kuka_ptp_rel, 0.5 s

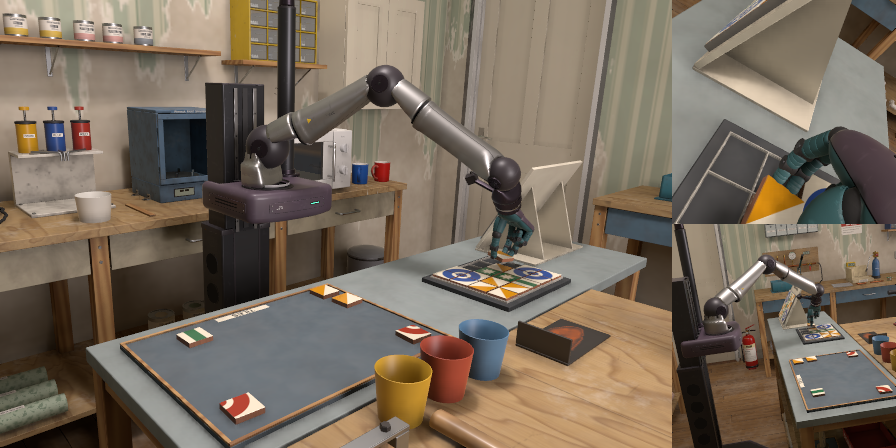R joints -29 62 -8 61 -133 -56 97, 572 357 918, -14 -9 -99, 7 99 -10, 43, tips 15 16 124, 23 74 125, 6 73 126, -10 43 56, -22 41 51. Torso joints 739. Base. Camera 1239 -850 1311, -71 66 -24, 68 73 3

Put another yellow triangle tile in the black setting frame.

PTP_REL {A1 -0.75, A2 3.06, A3 0.26, A4 -5.14, A5 -0.80, A6 -1.48, A7 1.78}
GRIP(27.9)
SET_thumb({thumb_x -1.4, thumb_y 0.4, thumb_z -0.3})
SET_little({little_x -0.5, little_y 1.4, little_z -0.3})
